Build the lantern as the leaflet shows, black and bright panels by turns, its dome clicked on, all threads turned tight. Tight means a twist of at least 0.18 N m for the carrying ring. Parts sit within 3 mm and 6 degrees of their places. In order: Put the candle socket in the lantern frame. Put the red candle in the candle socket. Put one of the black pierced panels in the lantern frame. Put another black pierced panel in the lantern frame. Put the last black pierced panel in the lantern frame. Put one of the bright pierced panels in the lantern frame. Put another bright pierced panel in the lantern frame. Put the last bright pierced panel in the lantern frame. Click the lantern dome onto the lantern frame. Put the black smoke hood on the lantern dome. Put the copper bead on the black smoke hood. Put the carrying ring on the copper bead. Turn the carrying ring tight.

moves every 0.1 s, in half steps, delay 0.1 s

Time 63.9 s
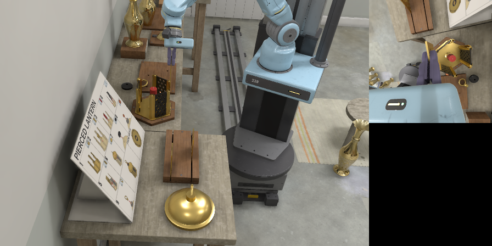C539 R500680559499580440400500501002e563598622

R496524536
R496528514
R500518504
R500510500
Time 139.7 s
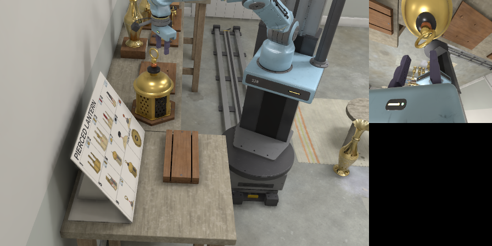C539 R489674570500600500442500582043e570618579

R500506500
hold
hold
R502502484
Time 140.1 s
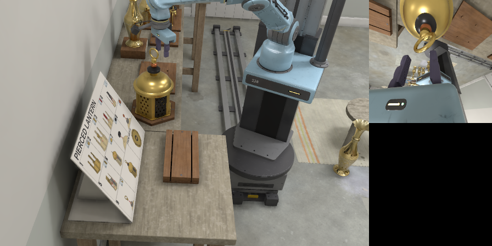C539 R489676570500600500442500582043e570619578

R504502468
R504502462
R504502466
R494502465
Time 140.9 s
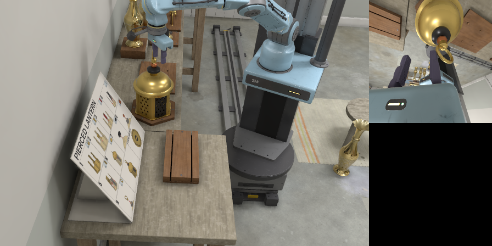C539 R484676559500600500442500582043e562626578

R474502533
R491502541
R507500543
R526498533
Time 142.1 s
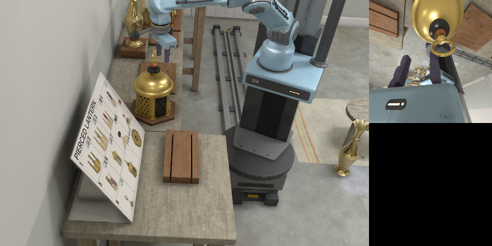C539 R489676561500600501444500583043e569622576

R458500501
R463500522
R476500536
R493500542
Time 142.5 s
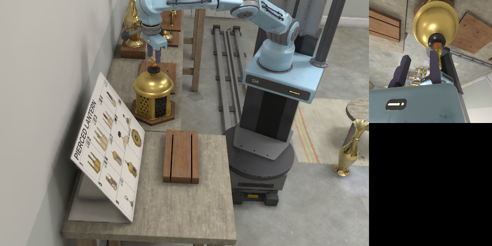C539 R481676561501600500444500583043e559627580

R511502542
R529500529
R538500516
R541500497
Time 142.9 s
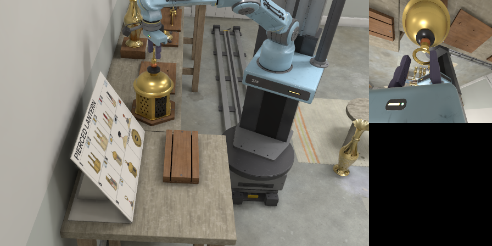C539 R484677569500600500444500583043e566622579

R537500478500502500500
R522500464
R507500456
R486502460
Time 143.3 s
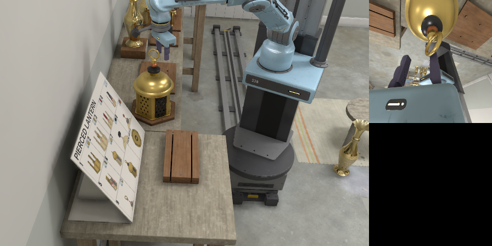C539 R490676565500600500445500583043e570620577

R471502471
R461500486
R457500503
R465500524
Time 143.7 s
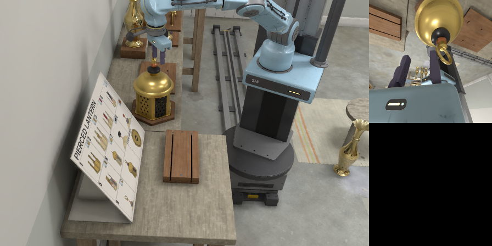C539 R485677559500600500445500583043e564625578

R478502536
R498502540
R513500542
R531498530
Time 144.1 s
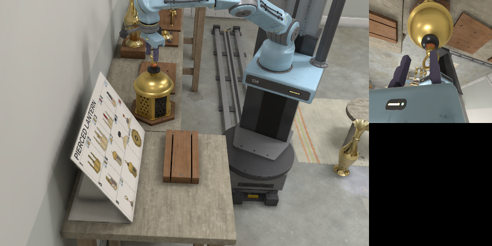C539 R481677566500600500445500583043e562624581

R541500513
R539500492500502500500e541486478
R533500476
R520500464
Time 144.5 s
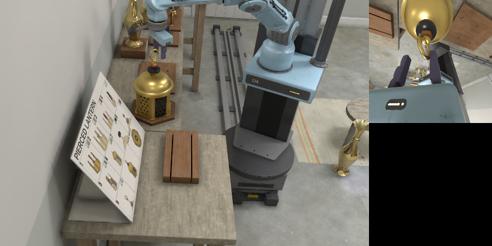C539 R488677568500600500445500584043e568621578

R505500456
R484502460
R469502470
R459500489
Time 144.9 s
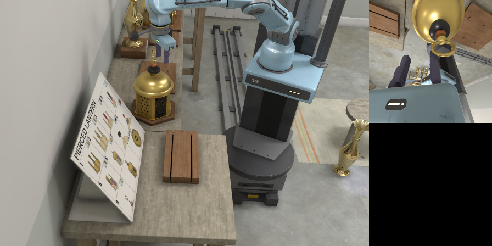C539 R488677559500600500445500584043e566624576

R459500507
R467500526
R480502538
R499502542
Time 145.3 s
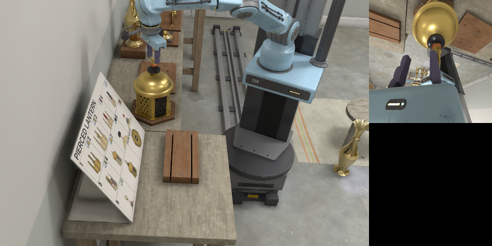C539 R480677562500600500445500584043e560627580

R516500540
R525498525
R525500511500502500500
R517500496
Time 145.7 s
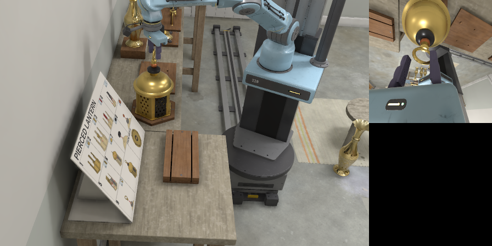C539 R483677568500600500445500584043e563623580

R508500485
R498500484
R492500485
hold
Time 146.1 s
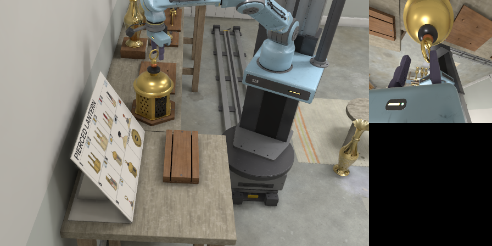C539 R485677567500600500446500584043e565623578

hold
hold
R500500498500500500460
R500500498500500500460
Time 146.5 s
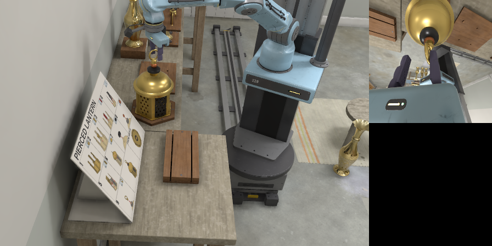C539 R484677566500600500446500584043e564623579

R500500498500500500460
R500500498500500500464
hold
hold
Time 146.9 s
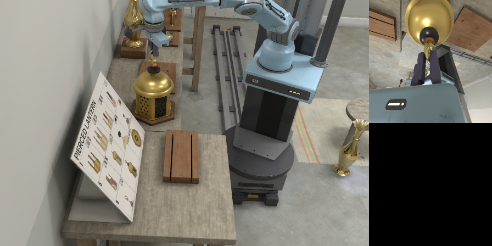C539 R484677566500600500446500584006e564624579

hold
hold
R500500500500522500500e503508492
R500500500500562500500
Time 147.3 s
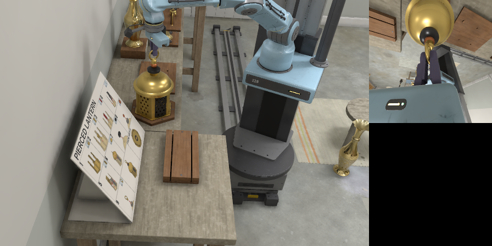C539 R484677566500600500448500585005e564624579

R502500500500592500500
R502500500500598500500
R502500498502596500500
R502500498502584500500
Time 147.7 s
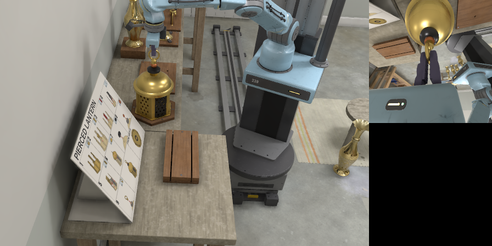C539 R484677566500600500512500599005e565625577

R502500498500568500500
R502500498500556502500
R502500498500542500500
R500500498500524500500
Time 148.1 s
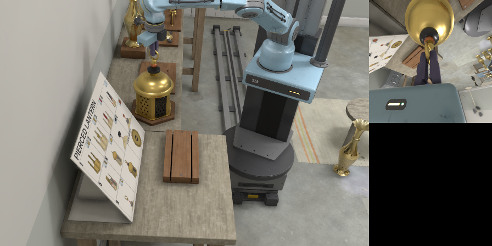C539 R485677566500600500556500583005e565625576

hold
hold
R500500498500504500514
hold
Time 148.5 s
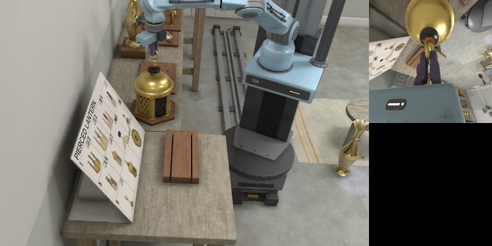C539 R485677566500600500561500579005e565625576

hold
hold
R500498498
R504484502
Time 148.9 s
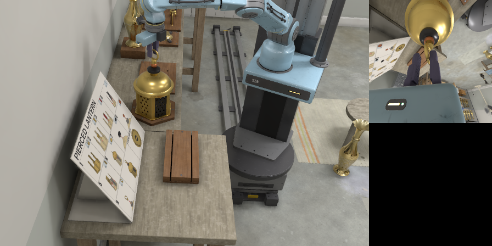C539 R485677566500600500562500578020e565625576

R509466507
R520448516498498504500
R534442522495500509540
R553454528492500515540e581448493
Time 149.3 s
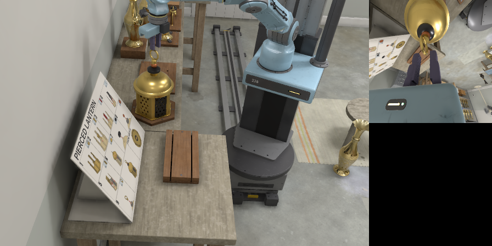C539 R488669568498600498562502578020e568621578

R566470536490500517540e600448489
R572476540490500519540
R568476540490500519529
R551484530492500513500
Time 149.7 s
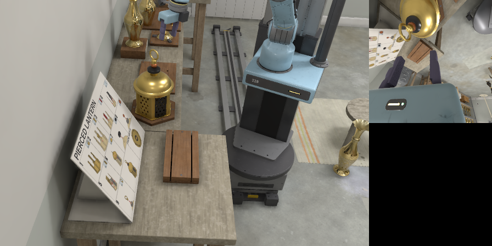C539 R502661576484598491561517578064e589609577

R534490520495500508500
R515496510
hold
hold
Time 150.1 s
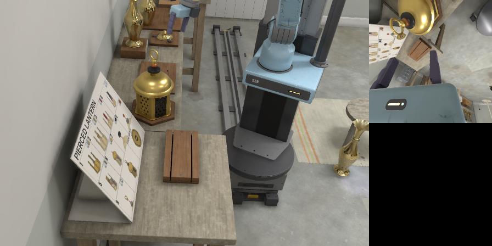C539 R509659580479597488560523577072e600603579

hold
hold
hold
hold
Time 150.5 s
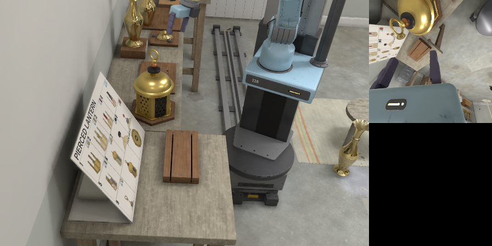C539 R508659580479597488560522577072e600603579

hold
hold
hold
hold
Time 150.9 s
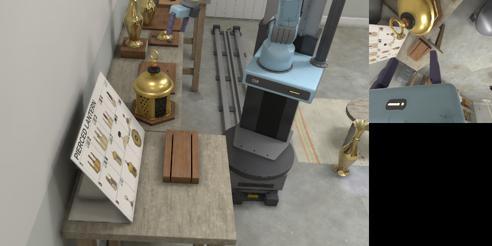C539 R508659580479597488560522577072e600603579

done
